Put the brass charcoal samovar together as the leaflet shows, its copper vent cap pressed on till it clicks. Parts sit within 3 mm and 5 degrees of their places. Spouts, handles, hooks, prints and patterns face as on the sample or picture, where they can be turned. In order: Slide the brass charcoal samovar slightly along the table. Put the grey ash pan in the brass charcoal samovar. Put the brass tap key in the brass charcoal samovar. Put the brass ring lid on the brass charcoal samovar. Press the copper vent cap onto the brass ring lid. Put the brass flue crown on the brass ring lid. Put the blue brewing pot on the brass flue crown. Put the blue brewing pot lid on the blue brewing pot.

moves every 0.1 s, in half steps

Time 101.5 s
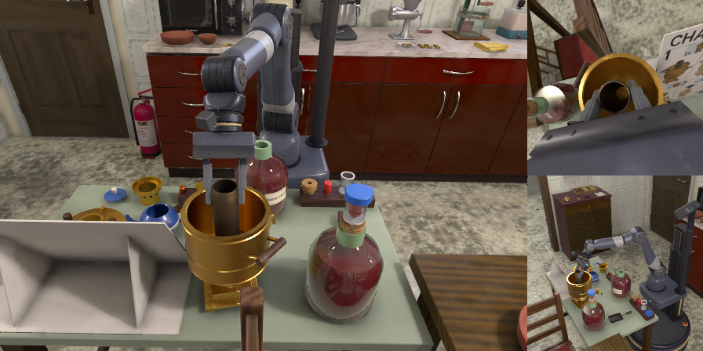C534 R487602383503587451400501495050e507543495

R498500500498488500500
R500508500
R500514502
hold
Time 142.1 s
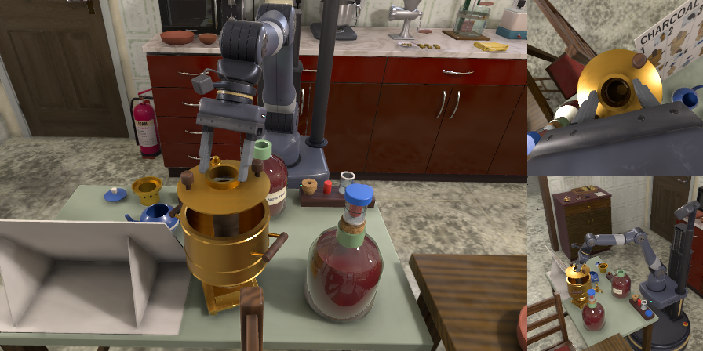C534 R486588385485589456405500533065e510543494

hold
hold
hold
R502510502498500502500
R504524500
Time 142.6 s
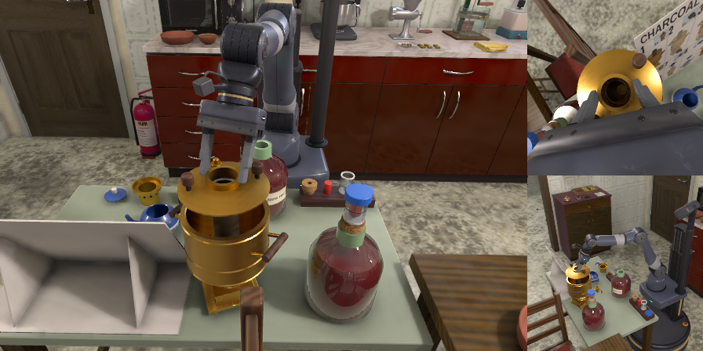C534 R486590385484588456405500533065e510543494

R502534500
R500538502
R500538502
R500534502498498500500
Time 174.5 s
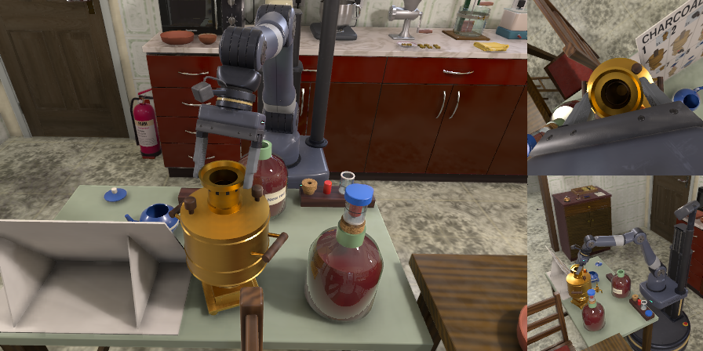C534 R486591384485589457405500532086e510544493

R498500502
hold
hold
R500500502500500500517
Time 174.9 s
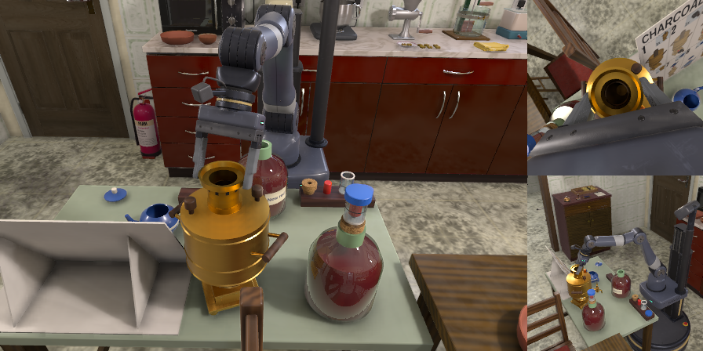C534 R485591384485589457405500532087e510544493

hold
hold
hold
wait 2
R500486504
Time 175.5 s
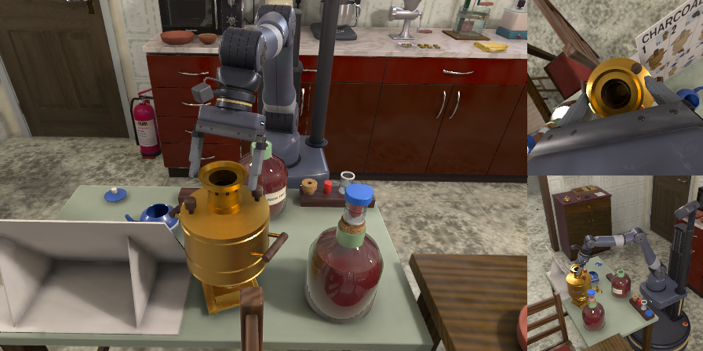C534 R486591384485589457405500532103e510544493

R503472510
R505460526
R507456543500502500500
R508470570500504500500
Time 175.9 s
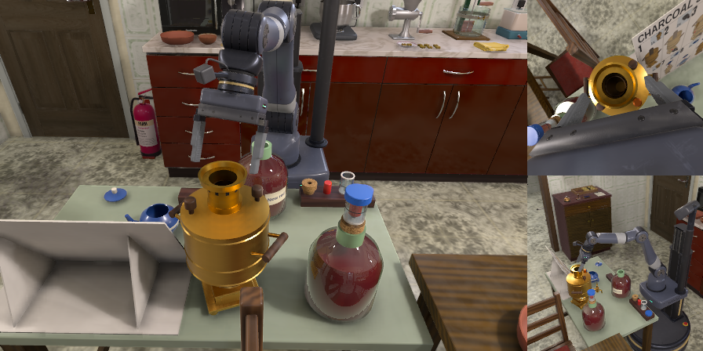C534 R486583389485589457405500532103e511541497

R508496588500504500500
R499516593500504500500
R484534588500504500507
R466552574500506500500
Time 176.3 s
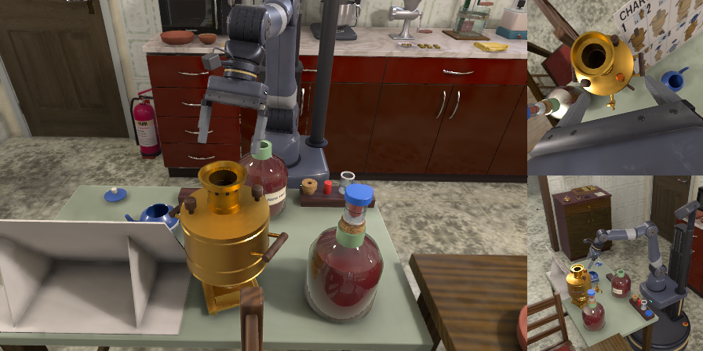C534 R486586408484589457406500535108e514535516

R453562562502506500500
R443570549502504500500
R440570539500504500500
R436574536500506500500
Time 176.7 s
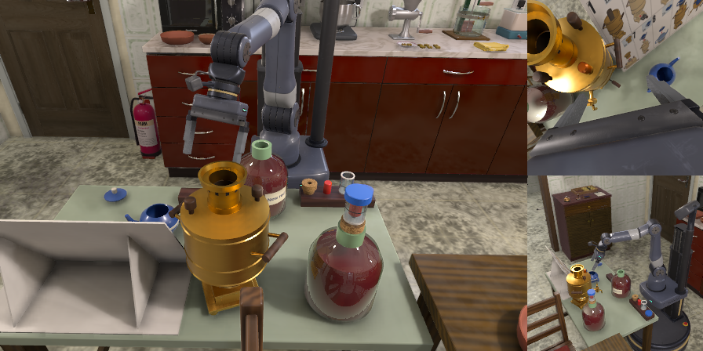C534 R474601419482589458408500539110e513534522

R437572530
R435574528502504500500
R435572526502504500500
R435574526500504500500
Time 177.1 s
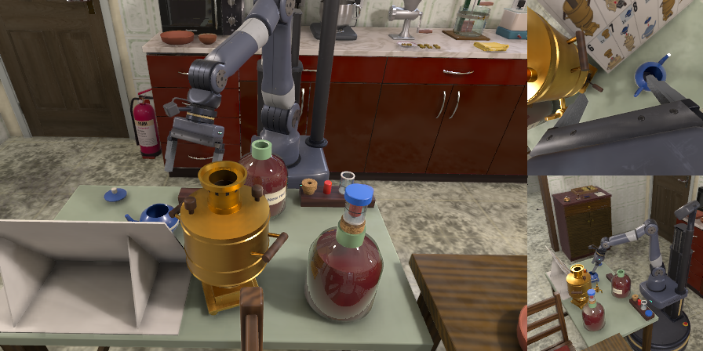C534 R459618425481589459409500542110e509535519

R433574526500506500500
R433574526
R436570524500504502500
R442564523500504502500
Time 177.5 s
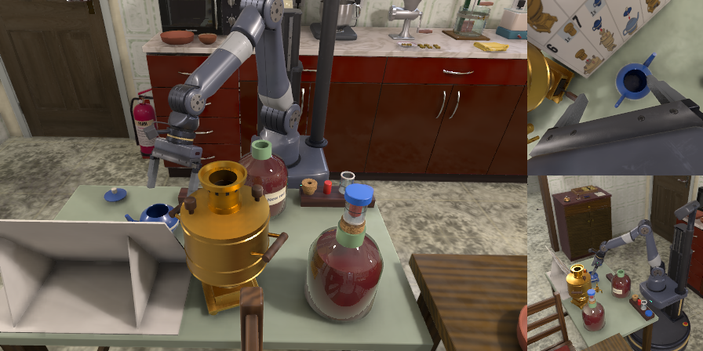C534 R445634430480589459410500545110e500538512

R450556522500504500500
R464540516
R477526509
R489512505
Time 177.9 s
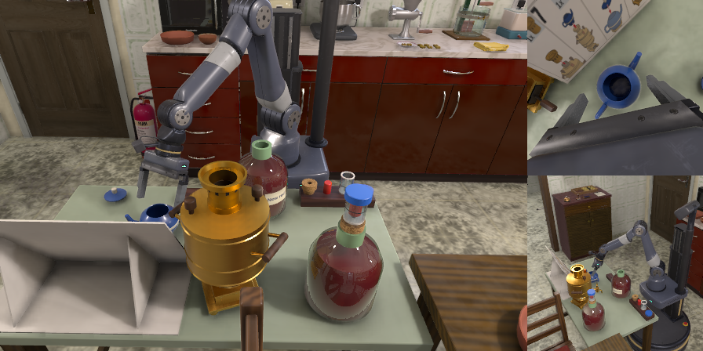C534 R436643433480589460411501546110e493541508

hold
hold
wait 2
R502498500
R502498498
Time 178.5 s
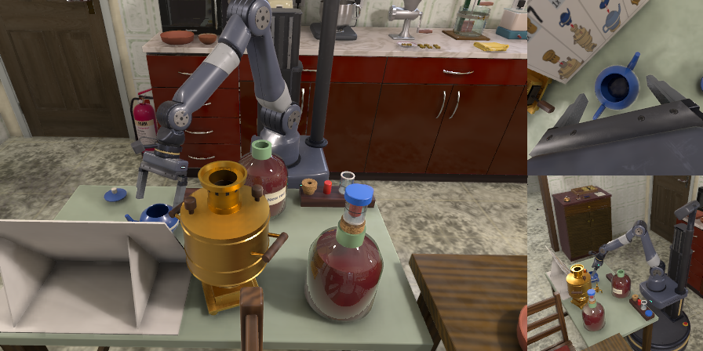C534 R436644434479589460411500546110e493541508

hold
R502500500
hold
hold
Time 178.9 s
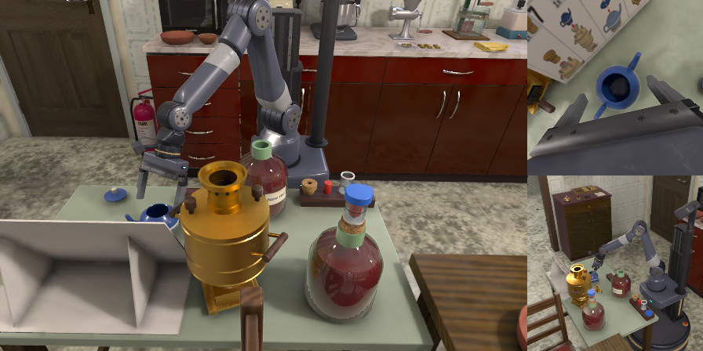C534 R436644433479589460411500546110e493541508

R500508500
R500520498
R497534494
R497546492
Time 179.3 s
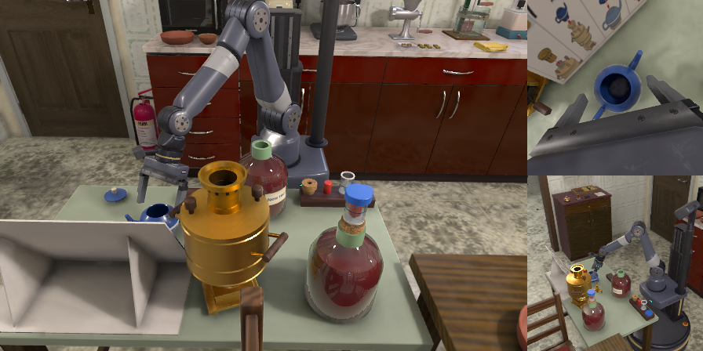C534 R436648433479589460411500546110e491542506

R497546494
R498542496
R498532496
R500520496
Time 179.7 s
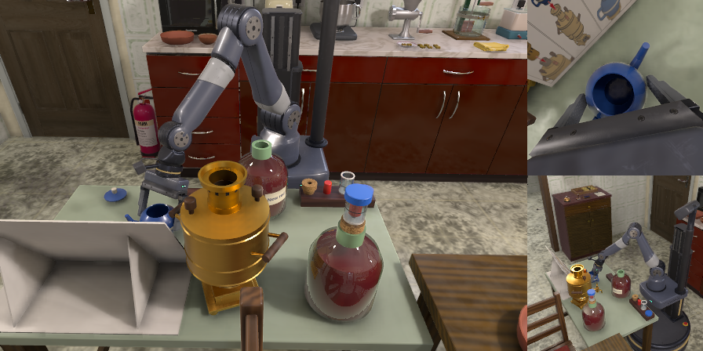C534 R435658431479589460411500546110e487546501

R500508500
R500502502
hold
R500500500500502500460
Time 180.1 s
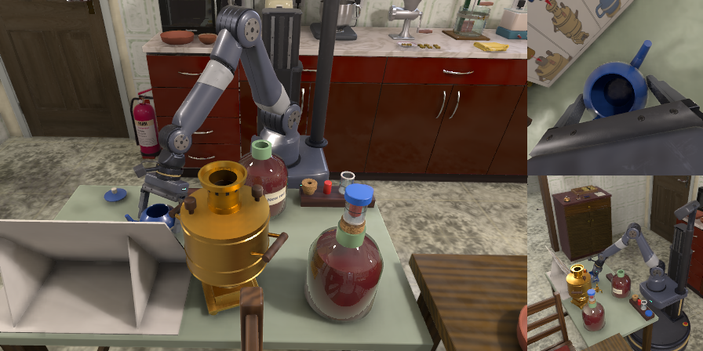C534 R435659431479589460411500546110e486546500

R500498500500502500460
R500498500500500500460
R500498500500500500490
R500498502500500500490
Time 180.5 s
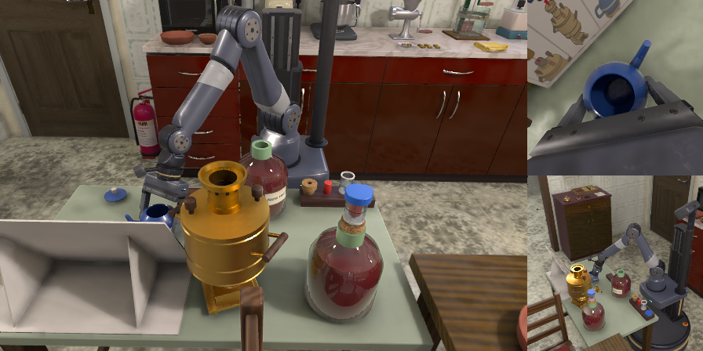C534 R435659431479589460412500547102e486546500

R502498502500500500490
hold
R500498500
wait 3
R502486500
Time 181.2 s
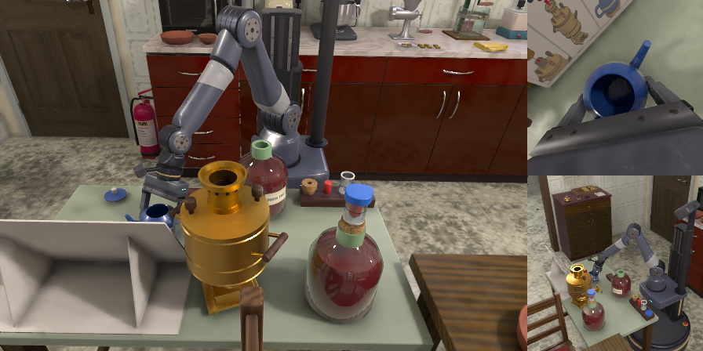C534 R435659431479589460412500547102e486546500

R502470500
R507448493
R514430486500498500500
R522416481
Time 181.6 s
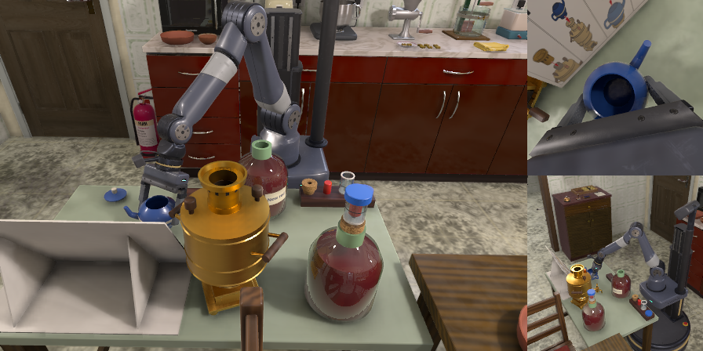C534 R437649429479589460411500546102e491543504

R526410479500498500500
R529406474500496500500
R529402472
R529404474
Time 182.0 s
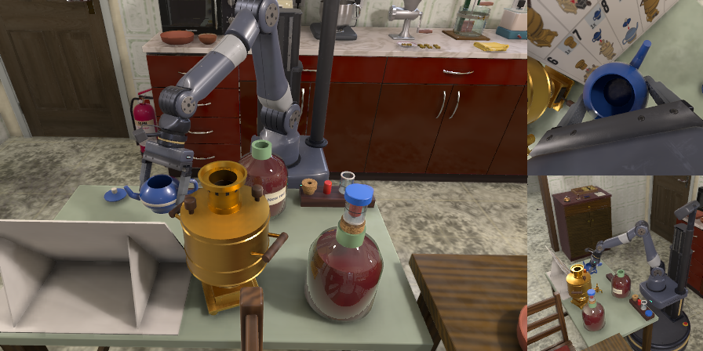C534 R443629424480589460411500545102e499539509

R527406475498498500500
R527406473
R529406474500496500500
R529406474
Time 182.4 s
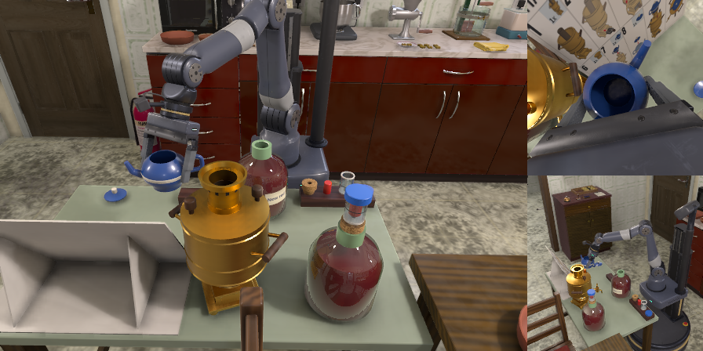C534 R449608418481589459410500543102e504537513

R529406472
R532408468500498500500
R536410466500496500500
R542416461
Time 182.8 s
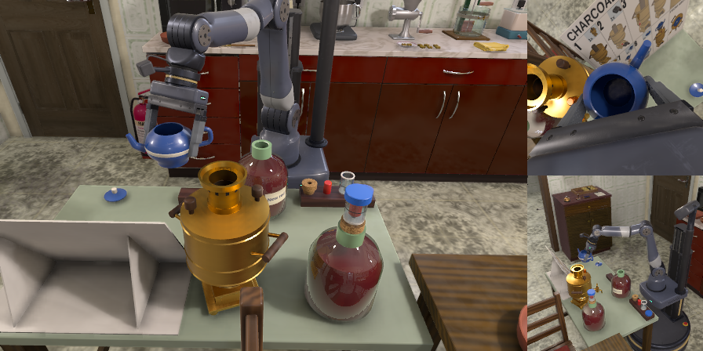C534 R456588411482590459409500541102e505537511

R545422456498498500500
R552436450498496500500
R561448440
R567472436500498498500
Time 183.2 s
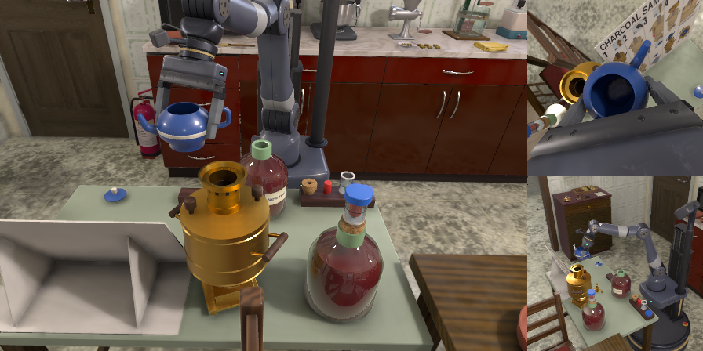C534 R468574400482589459408500540102e506540503

R569492434500498498500
R563504438498498500500
R556508447498496500500
R538512465
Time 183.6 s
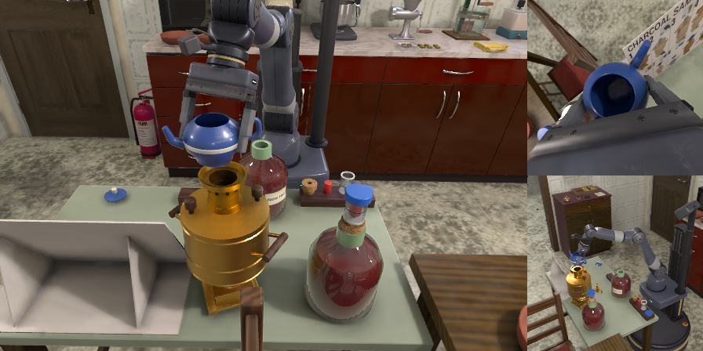C534 R483574387483589458407500538102e509545491

R520512484
R507506495
R502500500
hold
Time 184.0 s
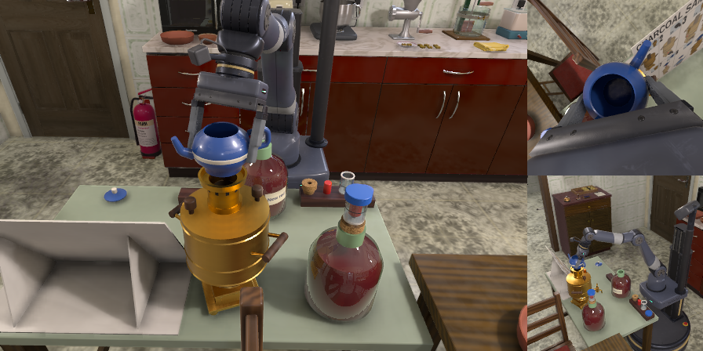C534 R486576384483589458407500537102e510546489

hold
hold
hold
R498496504
hold
R498496504
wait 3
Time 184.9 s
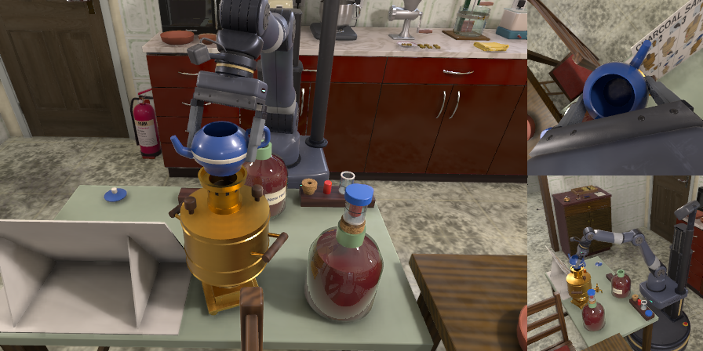C534 R486576384484589458407500537102e509546490

R500504502498500500500
R500512502498500502500
R500518502498500502500
R500520500
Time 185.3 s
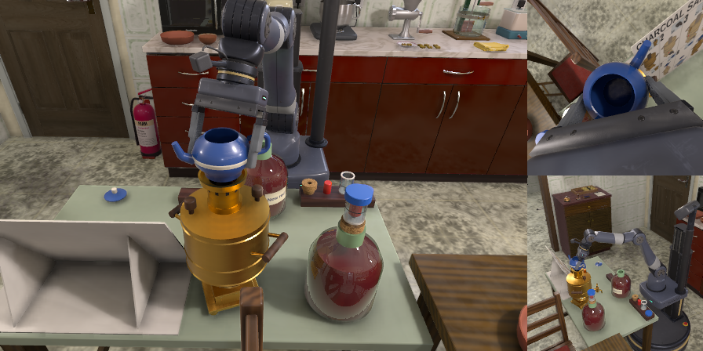C534 R486580384483589457407500537102e510545491

R498516502
R498510502
R500504502
hold
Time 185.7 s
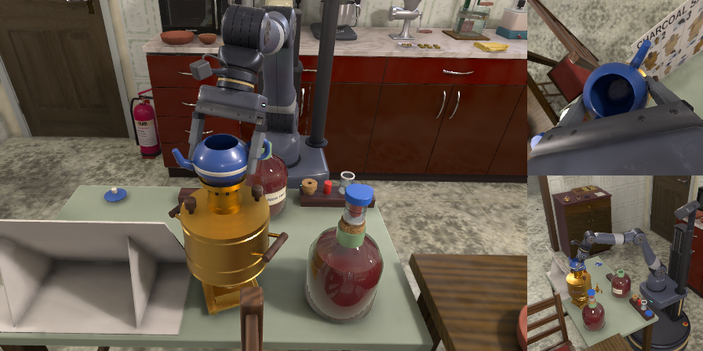C534 R486582384483589457407500538102e510544492

hold
hold
R498500502500500500510
hold
hold
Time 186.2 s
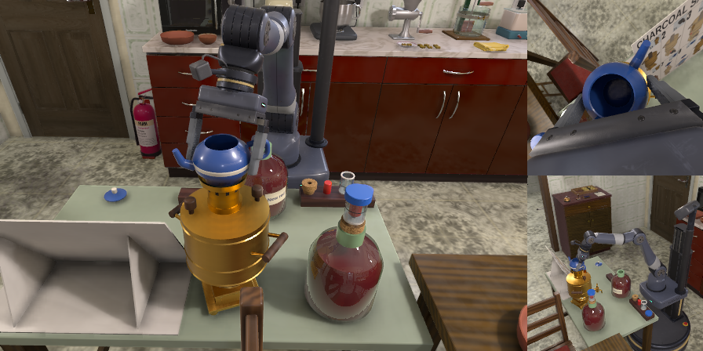C534 R485582384483589457407500538110e510544492

hold
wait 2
R500486504
R503470508
R503450512
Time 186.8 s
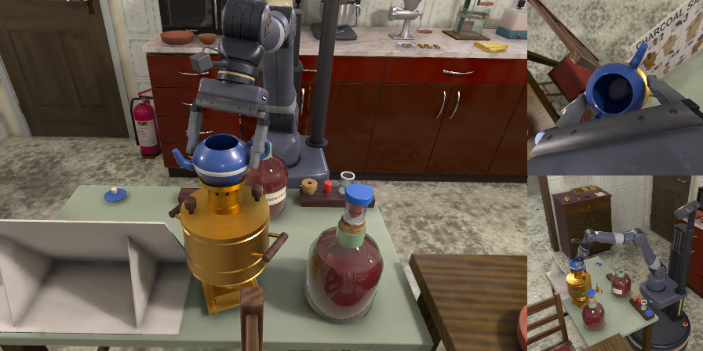C534 R486578385483589457407500537110e510544492

R502438520
R489442542498502500500
R473456564498506500500
R461476579498506500500
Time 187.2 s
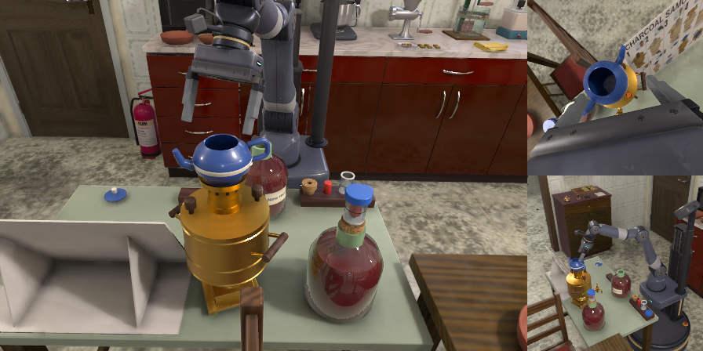C534 R482567395481588457408500540110e510541498

R453494584498506502500
R446512585498508502500
R441526579500508500460
R438538574500508500460
